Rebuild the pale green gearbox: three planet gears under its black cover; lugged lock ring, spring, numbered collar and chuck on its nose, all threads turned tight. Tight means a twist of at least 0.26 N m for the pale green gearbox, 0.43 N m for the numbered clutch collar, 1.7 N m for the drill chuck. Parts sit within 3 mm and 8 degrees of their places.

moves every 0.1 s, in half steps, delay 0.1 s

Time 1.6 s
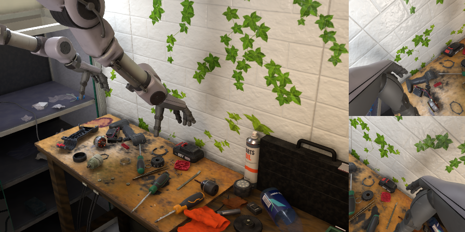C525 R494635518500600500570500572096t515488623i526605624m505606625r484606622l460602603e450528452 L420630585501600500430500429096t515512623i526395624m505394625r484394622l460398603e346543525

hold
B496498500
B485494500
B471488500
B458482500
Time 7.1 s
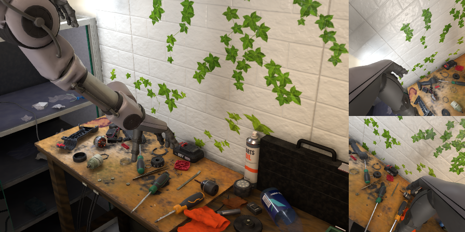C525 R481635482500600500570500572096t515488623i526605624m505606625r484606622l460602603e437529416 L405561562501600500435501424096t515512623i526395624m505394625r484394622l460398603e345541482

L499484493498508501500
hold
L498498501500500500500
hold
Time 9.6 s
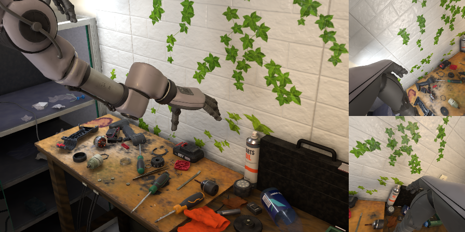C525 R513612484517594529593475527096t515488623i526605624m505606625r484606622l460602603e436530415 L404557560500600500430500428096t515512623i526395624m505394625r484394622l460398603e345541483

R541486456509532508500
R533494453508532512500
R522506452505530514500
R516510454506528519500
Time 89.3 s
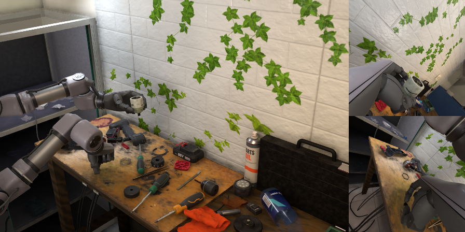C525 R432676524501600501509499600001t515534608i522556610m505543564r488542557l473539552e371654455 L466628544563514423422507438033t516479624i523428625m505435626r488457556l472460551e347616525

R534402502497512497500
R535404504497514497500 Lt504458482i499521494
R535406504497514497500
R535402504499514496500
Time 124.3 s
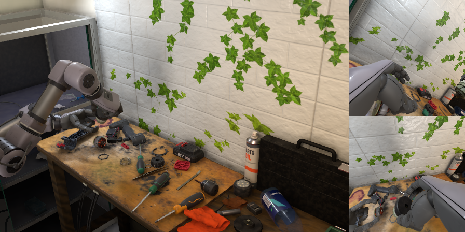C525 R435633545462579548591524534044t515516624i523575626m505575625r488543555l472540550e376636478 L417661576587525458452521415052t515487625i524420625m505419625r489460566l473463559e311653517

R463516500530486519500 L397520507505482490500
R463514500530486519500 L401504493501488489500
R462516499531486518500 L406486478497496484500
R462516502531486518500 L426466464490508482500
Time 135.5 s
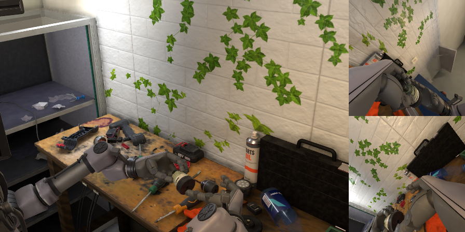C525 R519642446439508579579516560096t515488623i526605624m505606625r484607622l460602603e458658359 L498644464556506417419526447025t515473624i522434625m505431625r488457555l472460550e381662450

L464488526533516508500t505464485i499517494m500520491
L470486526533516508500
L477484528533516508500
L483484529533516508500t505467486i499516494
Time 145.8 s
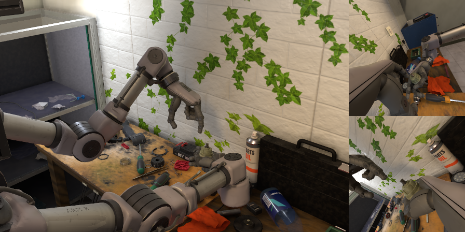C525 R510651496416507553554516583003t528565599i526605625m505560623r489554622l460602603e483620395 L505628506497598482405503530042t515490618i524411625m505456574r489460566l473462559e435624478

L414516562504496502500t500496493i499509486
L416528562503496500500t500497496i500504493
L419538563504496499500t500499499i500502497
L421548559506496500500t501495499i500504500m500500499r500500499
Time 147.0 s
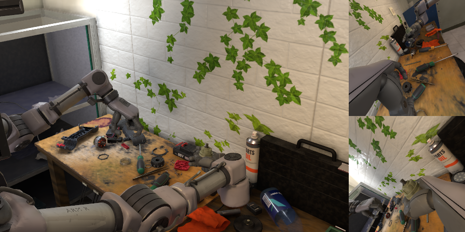C525 R510651496416507553554516583003t528565599i526605625m505560623r489554622l460602603e483620395 L454657544499600493402501521029t516484608i524424609m505456575r489460567l473462559e376629501

L427556556506496500500
L427556556504496499500
L427556556504494499500
L436552551506496500500
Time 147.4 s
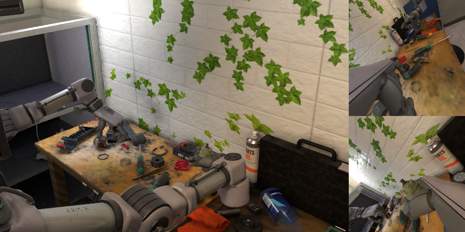C525 R510651497416507553554516583003t528565599i526605625m505560623r489554622l460602603e483620395 L438669556500600496401501517029t516484608i524424609m505456575r489460567l473462559e364624503

L445544543506496500500
L460532530
L472522522503498500500
L486510512
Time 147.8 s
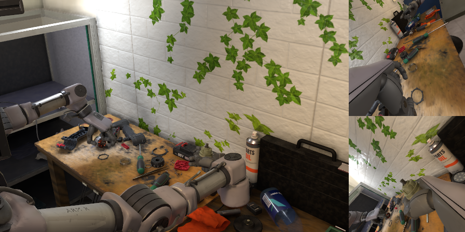C525 R510651497416507553554516583003t528565600i526605625m505560623r489554622l460602603e483620395 L427678564500600499401500515029t516484608i524424609m505456575r489460567l473462559e360622503

hold
hold
hold
hold
L503514497500498500500
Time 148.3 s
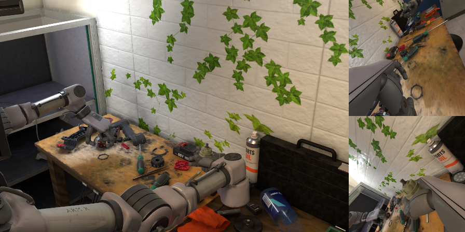C525 R510651497416507553554516583003t528565599i526605625m505560623r489554622l460602603e483620395 L426679565500600500401500514029t516484608i524424609m505456575r489460567l473462559e360622503

L503530495500496500500
L503540495500496500500
L503542495500496500500
L503536497
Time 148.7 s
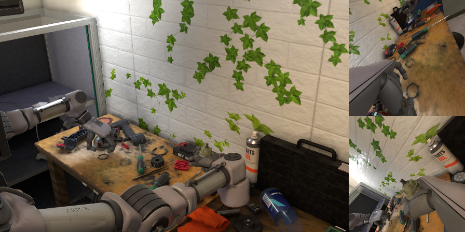C525 R510651496416507553554516583003t528565600i526605625m505560623r489554622l460602603e483620395 L426686564500600499401500512029t516484608i524424609m505456575r489460567l473462559e362625502

L500526500
L500514500
hold
hold
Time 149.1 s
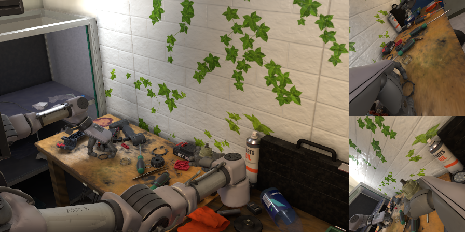C525 R510651497416507553554516583003t528565599i526605625m505560623r489554622l460602603e483620395 L426690564500600500401500511029t516484608i524424609m505456575r489460567l473462559e364628501

hold
Lt500495500i500503500
Lt500493500i500505500
hold
Li500505500
Li500505500
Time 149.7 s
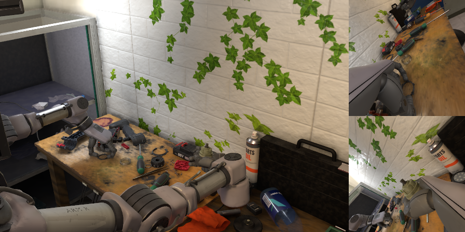C525 R510651497416507553554516583003t528565600i526605625m505560623r489554622l460602603e483620395 L426690564500600500401500511021t516478608i523428609m505456575r489460567l473462559e364628501

Lt500503500i500501500
Lt500499499i500502499m500500498r500500498l500500499
Lt501497499i500502499m500500497r500500497l500500498
Lt501495499i500504499m500500497r500500497l500500497
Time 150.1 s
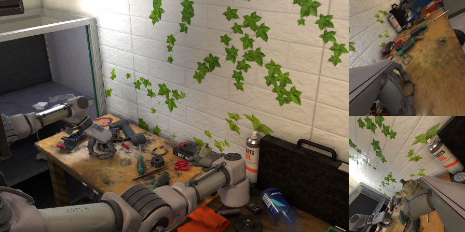C525 R510651497416507553554516583003t528565599i526605625m505560623r489554622l460602603e483620395 L426690564500600500401500511021t515479608i523430609m505456574r489460565l473462559e364628501

Li499505499m500500497r500500497
Lt500495499m500500497r500500497l500500498
Lm500500497r500500497l500500498
Lm500500497r500500497l500500498
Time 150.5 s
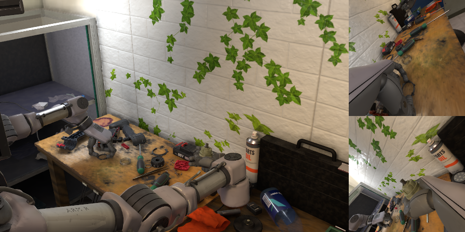C525 R510651497416507553554516583003t528565600i526605625m505560623r489554622l460602603e483620395 L426690564500600500401500511020t515478609i523431610m505456570r489460561l473462555e364627501

Lm500500497r500499497l500499498
hold
Lm500500497r500499498l500499498
hold
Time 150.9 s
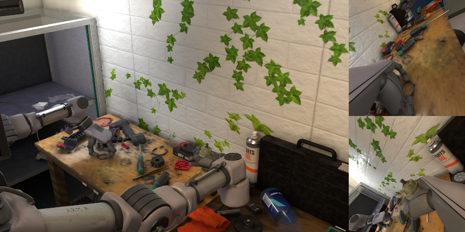C525 R510651497416507553554516583003t528565599i526605625m505560623r489554622l460602603e483620395 L426690564500600500401500511020t515478609i523431610m505456566r488459558l473462553e364627501

hold
R504500499498500494500 L501486502m500499498r500499499l500499499
R506500498495498491500 L501468502
R503500497495498491500 L504444499
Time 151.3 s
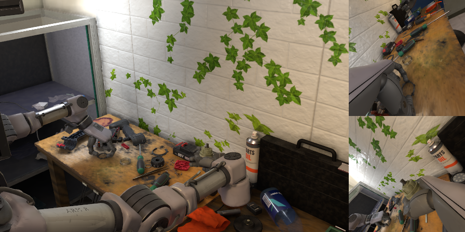C525 R510651496416510553554515583003t528565599i526605625m505560623r489554622l460602603e483620395 L426688564500600500401500511020t515478609i523431610m505456563r488458557l472461551e363627501

R503500497495498491500 L512430492500498500500
L536432477498494501500
L562442459496488501500
R504500499499500498500 L578452450496486501500
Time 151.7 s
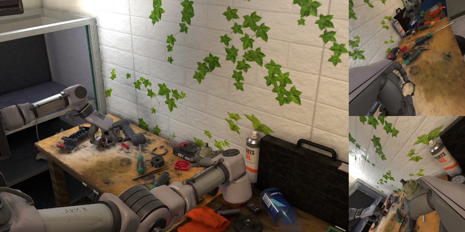C525 R510651496416515552554515583003t528565600i526605625m505560623r489554622l460602603e482621395 L431674561499600499400499508021t515478609i523431610m505455563r488458556l472460551e358622503

L581460447496486501500
L581460447496484501500
L580460449496484501500
L580460449494486500500
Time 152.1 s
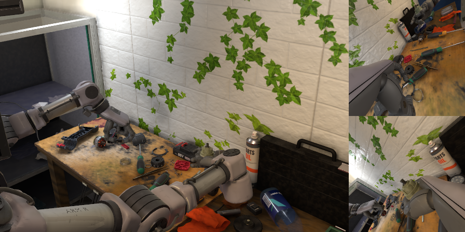C525 R511651496416515552554515583003t528565599i526605625m505560623r489554622l460602603e482620395 L449665549498600496400498496021t515478609i523431610m505455563r488458556l472460551e365629500

L581460447494486500500
L583460449496486501500
L584460447497484503500
L581460447494484502500
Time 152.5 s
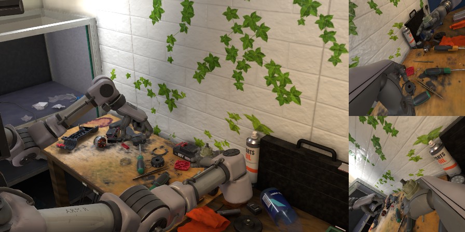C525 R511651496416515552554515583003t528565599i526605625m505560623r489554622l460602603e482620395 L466657538498600492401497486021t515478609i523431610m505455563r488458556l472460551e382637494

L580458446494486502500
L581458447497486503500
L581460447497486503500
L580462449496486501500
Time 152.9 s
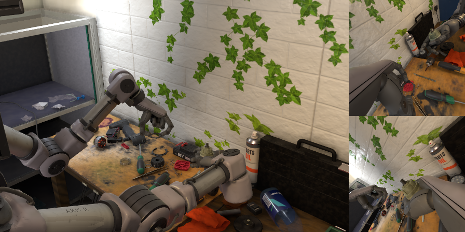C525 R511651496416515552554515583003t528565600i526605625m505560623r489554622l460602603e482620395 L484648527498599489403495475021t515478609i523431610m505455563r488458556l472460551e406641484

L580462449496486501500
L581460447497484503500
L577460448497486503500
L570464455496488501500
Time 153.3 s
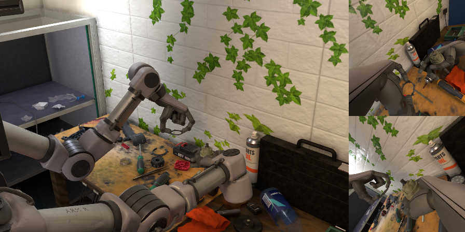C525 R511651496416515552554515583003t528565599i526605625m505560623r489554622l460602603e482620395 L502639515498599485407492464021t515478609i523431610m505455563r488458556l472460551e428636472

L561470460496488501500
L544478472498492501500
L531484481500494500500
L513494491
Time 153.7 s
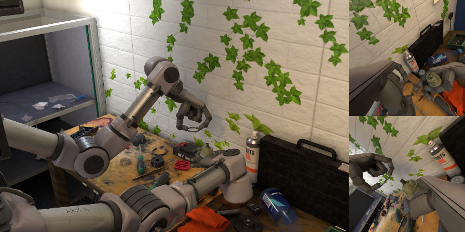C525 R511651496416515552554515583003t528565599i526605625m505560623r489554622l460602603e482620395 L513633508498598482410491458021t515478609i523431610m505455563r488458556l472460551e441629464

L503498497
hold
hold
L508504491497498500500
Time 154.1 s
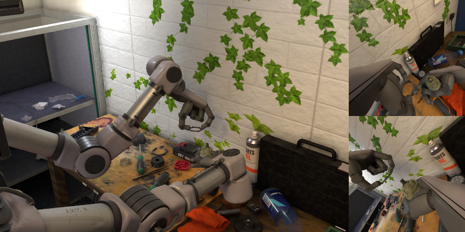C525 R511651496416515552554515583003t528565600i526605625m505560623r489554622l460602603e482620395 L514633507498598483410491457021t515478609i523431610m505455563r488458556l472460551e443628463

L513506478492496499500
L521508463486494499500
L527510455483492499500
L529514454484490500500
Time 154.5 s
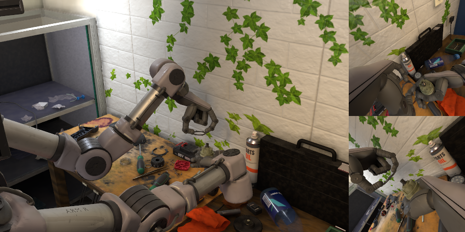C525 R511651496416515552554515583003t528565599i526605625m505560623r489554622l460602603e482620395 L518634501500597475412488454021t515478609i523431610m505455563r488458556l472460551e444628460

L521518460486492499500
L513520473492496499500
L505520488497498500500t502495499i499506498r500499499
L502512496
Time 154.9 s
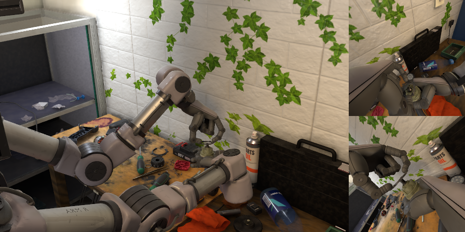C525 R511651496416515552554515583003t528565599i526605625m505560623r489554622l460602603e482620395 L522638493501595467414484451021t515478609i523431610m505455563r488458556l472460551e445629455

hold
hold
hold
L500504500504502502500
L500508500507502502500
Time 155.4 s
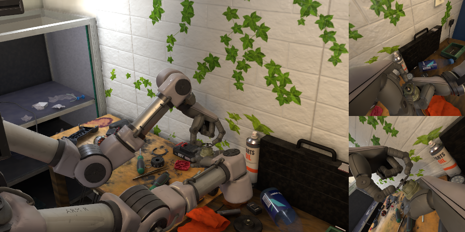C525 R511651496416515552554515583003t528565600i526605625m505560623r489554622l460602603e482620395 L522639493501595467414484451021t516479609i523431610m505455563r488457555l472460551e445629454

L502508499508502503500
L502508499508502503500
L502506499
hold
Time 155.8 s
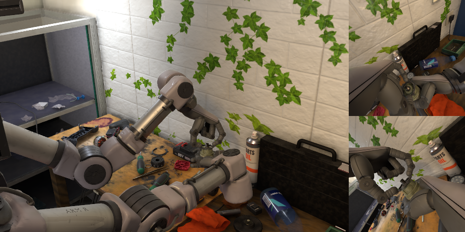C525 R511651496416515552554515583003t528565599i526605625m505560623r489554622l460602603e482620395 L522641493499596473414485452021t516479609i523431610m505455563r488457555l472460551e445629452

L500502500
hold
L500502500500506500500
L500502500500510500500
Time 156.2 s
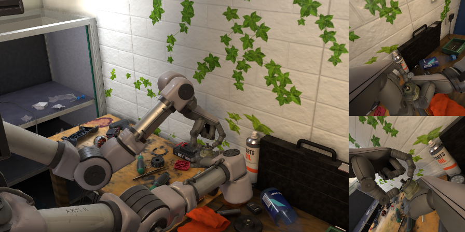C525 R511652496416515552554516583003t528565600i526605625m505560623r489554622l460602603e482620395 L522641493498596473413485452021t516479609i523431610m505455563r488457555l472460551e445630452

L500502500500502500500
L499500498500492500500
L499502498500486503500
L499502498500488503500
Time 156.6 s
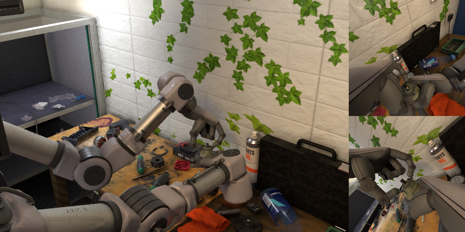C525 R511651496416515552554515583003t528565599i526605625m505560623r489554622l460602603e482620395 L522641493499596474414485451021t516479609i523431610m505455563r488457555l472460551e445630452

L500500500500498500500
L502500499500508500500
L503502500499512498500
L503502500500512497500
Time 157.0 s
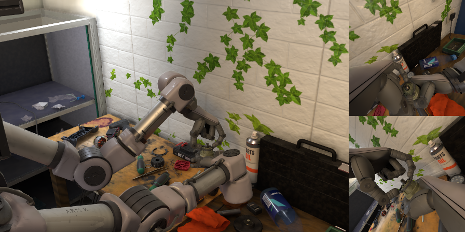C525 R511651496416515552554515583003t528565599i526605625m505560623r489554622l460602603e482621395 L522641492498596473414485452021t516479609i523431610m505455563r488457555l472460551e445630451

L500502500502504499500
L500502500501494502500
L500502500498492501500
L500502500t500494498i500505498
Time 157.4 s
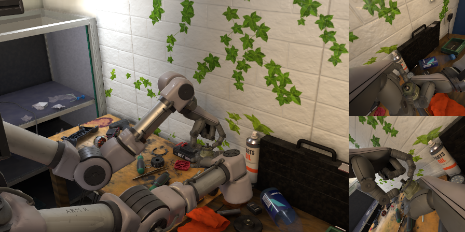C525 R511652496416515552554516583003t528565599i526605625m505560623r489554622l460602603e482620395 L522641493498596474413485452021t516479609i523431610m505455563r488457555l472460551e445630452

L500504500
L500506500
hold
hold
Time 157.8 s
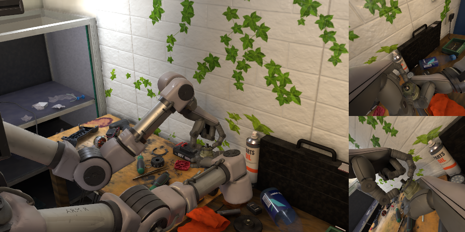C525 R511652495416515552554516583003t528565599i526605625m505560623r489554622l460602603e483620395 L522642493499596473414485452021t516479609i523431609m505455563r488457555l472460551e445630452

hold
L500500500
L500496500
L500492503
L500492503
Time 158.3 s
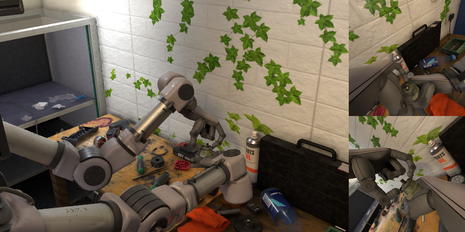C525 R511651496416515552554516583003t528565599i526605625m505560623r489554622l460602603e483620395 L522641493499596473414485452021t515479609i523431609m505455563r488457555l472460551e445630452

L501490502
L501490502
hold
hold
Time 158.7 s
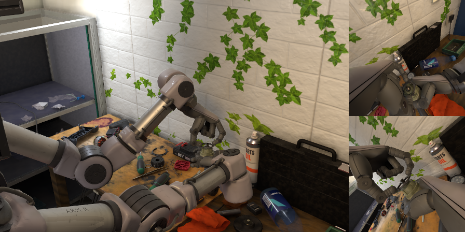C525 R511651496416515552554515583003t528565600i526605625m505560623r489554622l460602603e482620395 L522639493499596473414485452021t515479609i523431609m505455563r488457555l472460551e446629452

hold
L500502500
L500506500
L500508500498498501500
L502508499497498500500
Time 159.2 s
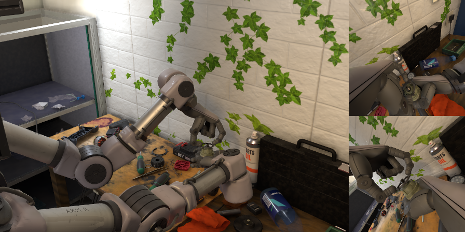C525 R511651496416515552554515583003t528565599i526605625m505560623r489554622l460602603e482620395 L522640493499596473414485452021t515479609i523431609m505455563r488457555l472460551e446629452

L502506499
L500504500
hold
L500502500
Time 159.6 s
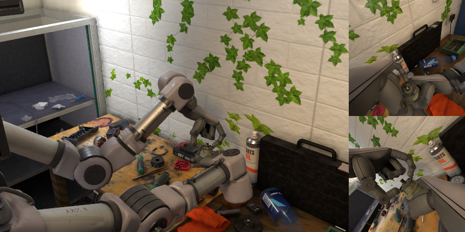C525 R511651496416515552554515583003t528565600i526605625m505560623r489554622l460602603e482620395 L522641493499596472414484451021t515479609i523431609m505455563r488457555l472460551e445630452

L500500500500508500500
L502500499499512498500
L500500500500502500500
L500500500501490502500
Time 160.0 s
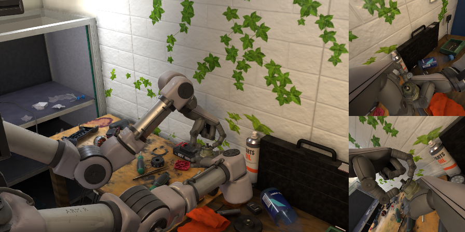C525 R511651496416515552554515583003t528565599i526605625m505560623r489554622l460602603e482620395 L522641493498596472412485455021t515479609i523431609m505455563r488457555l472460551e445629453

R500500500 L500500500500484503500
L501500502500484503500
L501500502500496500500
L501500502500510497500
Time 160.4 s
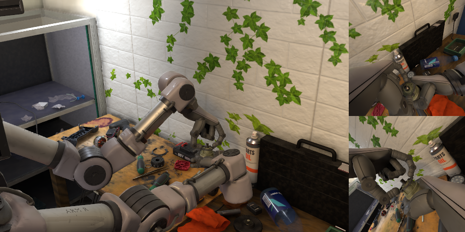C525 R511652496416515552554515583003t528565599i526605625m505560623r489554622l460602603e482620395 L522642493499596472417483447021t515478609i523431610m505455563r488457555l472460551e446629452

L500500503500518497500
L500498503500516497500
L500498500500502500500
L498500501500490503500
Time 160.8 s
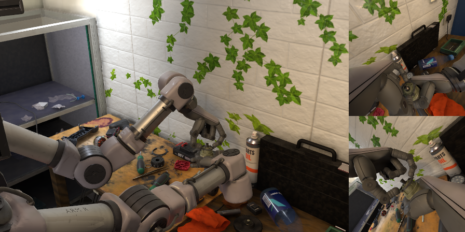C525 R511651496416515552554515583003t528565600i526605625m505560623r489554622l460602603e482620395 L522641493498596472412485455021t515478609i523431610m505455563r488457555l472460551e445629453

L499502498500484503500
L499502498500484503500
L499500498500496500500
L500498500500510497500
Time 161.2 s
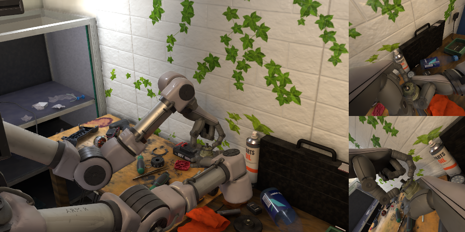C525 R511652496416515552554516583003t528565599i526605625m505560623r489554622l460602603e482620395 L522642493499596472417483447021t515478609i523431610m505455563r488457555l472460551e445630452

L500500500500518497500
L502500499500516497500
L502500499500502500500
L500498497500490503500
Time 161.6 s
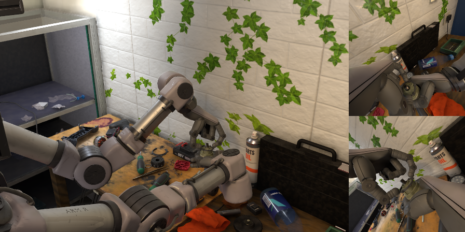C525 R511651496416515552554515583003t528565599i526605625m505560623r489554622l460602603e482621395 L522642493498596472412485455020t515478608i523430610m505455563r488457555l472460551e445630453

L500500497500484503500
L502500499500484503500
L502500499500496500500
L503500500500510497500
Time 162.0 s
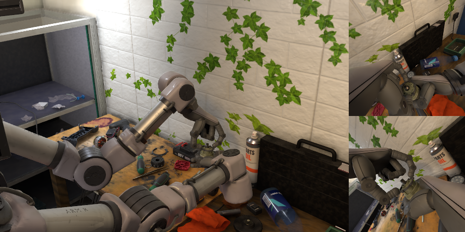C525 R511652496416515552554515583003t528565599i526605625m505560623r489554622l460602603e482621395 L522642492499596472417483447020t515478608i523430610m505455563r488457555l472460551e446630451

L501500502500518497500
L501500502500516497500
L501500502500502500500
L498502501498490501500
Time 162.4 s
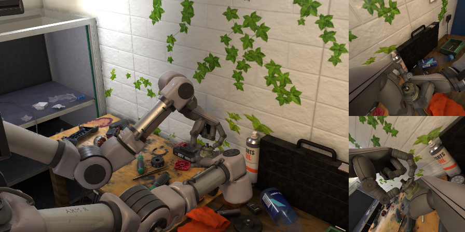C525 R511651496416515552554515583003t528565599i526605625m505560623r489554622l460602603e482620395 L522642493498596472412485455020t515478608i523430610m505455563r488457555l472460551e445630453

L498502501500490500500
L500504500
hold
hold
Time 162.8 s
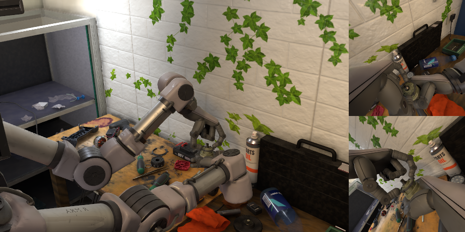C525 R511652496416515552554515583003t528565599i526605625m505560623r489554622l460602603e482620395 L522642493499596472414485451020t515478608i523430610m505455563r488457555l472460551e445630452

hold
L500502500
L499504498
L499506498
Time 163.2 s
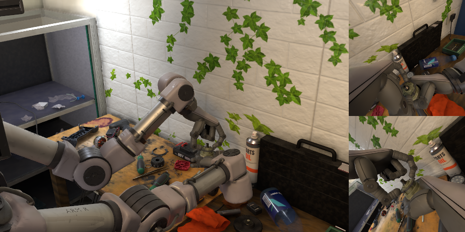C525 R511651496416515552554515583003t528565599i526605625m505560623r489554622l460602603e482620395 L522642493499596472414485451020t515478608i523430610m505455563r488457555l472460551e445630452

L502506499
hold
hold
L500500500
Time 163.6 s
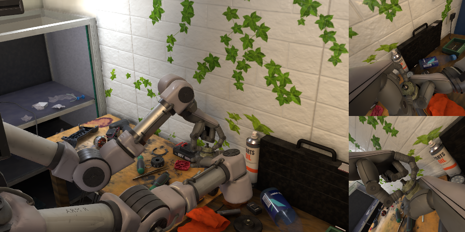C525 R511652496416515552554515583003t528565599i526605625m505560623r489554622l460602603e482620395 L522643492499596472414485451020t515478608i523431610m505455563r488457555l472460551e445631452

hold
Lt501496499i500504499
Lt500499500i500501500
Lt500501500i500499500
